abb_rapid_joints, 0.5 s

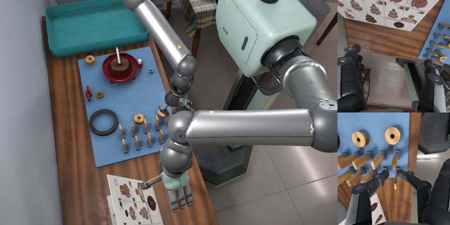R joints 98 0 -113 116 -70 -10 31, 377 33 145, 15 -1 -99, -98 13 -15, 15, tips 0 -19 144, 23 99 132, 0 14 145, -23 99 132. L joints -40 136 36 100 -70 31 -135, 532 361 346, 0 0 -100, 0 -100 0, 126, tips 0 76 145, 23 -74 147, 0 -74 147, -23 -74 147. Torso joints 805. Base. Camera 664 556 1183, -23 -44 -87, -92 40 4
T_ROB_R: MoveAbsJ [98.3,0.1,-112.6,115.8,-70.3,-9.9,31.5], vmax, fine, tool0;
T_ROB_R: g_MoveTo 15.1;
T_ROB_R: Set_thumb [0.0,-19.0,144.2];
T_ROB_R: Set_index [23.0,99.3,132.2];
T_ROB_R: Set_middle [0.0,13.9,145.3];
T_ROB_R: Set_ring [-23.0,99.4,132.1];
T_ROB_L: MoveAbsJ [-40.1,136.4,36.4,99.8,-69.8,30.6,-134.7], vmax, fine, tool0;
T_ROB_L: g_MoveTo 126.1;
T_ROB_L: Set_thumb [0.0,75.7,144.9];
T_ROB_L: Set_index [23.0,-74.1,146.5];
T_ROB_L: Set_middle [0.0,-74.1,146.5];
T_ROB_L: Set_ring [-23.0,-74.1,146.5];
Set_torso [805.1];
Set_base [0.0,0.0,0.0];

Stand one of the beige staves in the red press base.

T_ROB_R: MoveAbsJ [97.9,0.0,-113.0,115.4,-70.1,-10.3,31.1], vmax, fine, tool0;
T_ROB_R: g_MoveTo 21.7;
T_ROB_R: Set_thumb [0.0,-20.7,145.1];
T_ROB_R: Set_index [23.0,102.7,128.9];
T_ROB_R: Set_middle [0.0,18.8,146.7];
T_ROB_R: Set_ring [-23.0,102.7,128.8];
T_ROB_L: MoveAbsJ [-40.1,136.4,36.4,99.7,-69.8,30.7,-134.8], vmax, fine, tool0;
